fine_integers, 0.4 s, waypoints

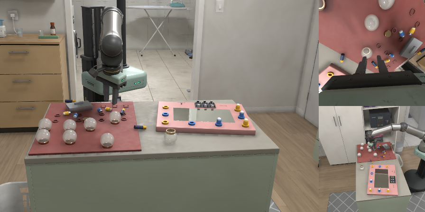R 590 -333 110, -20 7 -98, -94 -30 17, 30. Base. Camera 1679 -988 563, -72 60 -35, 63 78 3
59027,-33266,11007,24651,-18174,-3222,3013,0,0,0

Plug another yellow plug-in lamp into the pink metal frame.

47189,-41779,10258,24809,-22140,-6705,3013,-4,6,-1
